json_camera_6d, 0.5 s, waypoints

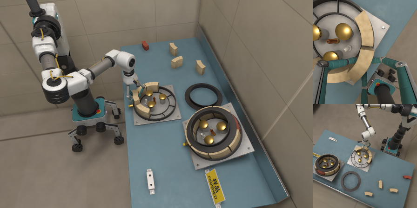R -140 -44 1296, 5 62 78, -99 15 -5, 36, tips 0 -29 199, 20 10 199, -20 10 199. Base. Camera 1086, -4 -62 -78
{"arm": {"position": [-0.140, -0.044, 1.296], "rotation": [0.147, 0.768, -0.623, -0.988, 0.147, -0.052], "gripper": 0.036, "thumb": [0.000, -0.029, 0.199], "index": [0.020, 0.010, 0.199], "middle": [-0.020, 0.010, 0.199]}, "base": [0.000, 0.000, 0.000]}

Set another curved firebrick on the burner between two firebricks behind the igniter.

{"arm": {"position": [-0.138, -0.022, 1.325], "rotation": [0.147, 0.768, -0.623, -0.988, 0.148, -0.050], "gripper": 0.021, "thumb": [0.000, -0.003, 0.192], "index": [0.004, -0.010, 0.191], "middle": [-0.003, -0.010, 0.191]}, "base": [0.000, 0.000, 0.000]}
